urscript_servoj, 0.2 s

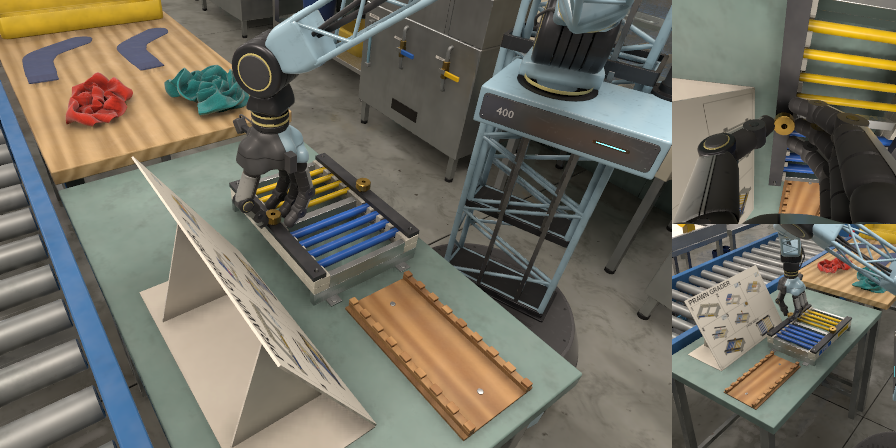R joints -14 55 -59 110 61 54 118, 605 -304 857, 0 0 -100, -96 26 0, 24, tips 0 -24 176, 30 15 176, 0 23 178, -30 16 177. Torso joints 483. Base. Camera 1130 180 1415, -65 -42 -63, -58 81 5
servoj([-0.2367, 0.9656, -1.0348, 1.9167, 1.0646, 0.9388, 2.0668])
rq_move(215)
set_thumb([0.000, -0.024, 0.176])
set_index([0.030, 0.015, 0.176])
set_middle([0.000, 0.023, 0.178])
set_ring([-0.030, 0.016, 0.177])
set_torso([0.483])
set_base([0.000, 0.000, 0.0000])

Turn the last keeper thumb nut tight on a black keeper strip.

servoj([-0.2353, 0.9631, -1.0356, 1.9189, 1.0620, 0.9387, 2.0618])
rq_move(238)
set_thumb([0.000, -0.022, 0.176])
set_middle([0.000, 0.021, 0.178])
set_ring([-0.030, 0.015, 0.177])
set_base([0.000, 0.000, 0.0001])
